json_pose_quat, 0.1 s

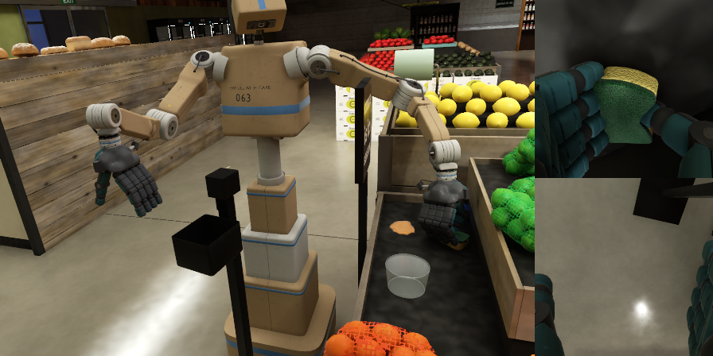R 662 -241 238, 0 0 -100, 0 100 0, 156, tips 0 -96 181, 43 93 184, 14 93 184, -14 93 184, -43 93 184. L 308 717 33, 19 11 -98, -75 66 -7, 31, tips 0 26 177, 43 -31 182, 14 -31 182, -14 -31 182, -43 -31 182. Camera 1535 582 706, -87 -34 -36, -33 94 -8
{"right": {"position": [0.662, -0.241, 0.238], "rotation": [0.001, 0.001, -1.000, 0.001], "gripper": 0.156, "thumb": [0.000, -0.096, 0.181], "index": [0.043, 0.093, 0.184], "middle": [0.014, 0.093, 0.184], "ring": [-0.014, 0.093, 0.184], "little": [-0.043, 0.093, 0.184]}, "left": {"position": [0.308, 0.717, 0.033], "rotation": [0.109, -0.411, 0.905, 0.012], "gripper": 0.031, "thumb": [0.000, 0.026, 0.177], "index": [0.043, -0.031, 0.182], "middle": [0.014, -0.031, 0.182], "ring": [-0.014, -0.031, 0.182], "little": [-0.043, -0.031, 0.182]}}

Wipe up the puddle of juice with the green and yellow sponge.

{"right": {"rotation": [0.001, 0.000, -1.000, 0.001]}, "left": {"position": [0.307, 0.717, 0.031], "rotation": [0.110, -0.402, 0.909, 0.018], "gripper": 0.029, "thumb": [0.000, 0.029, 0.178], "index": [0.043, -0.028, 0.182], "middle": [0.014, -0.028, 0.182], "ring": [-0.014, -0.028, 0.182], "little": [-0.043, -0.028, 0.182]}}
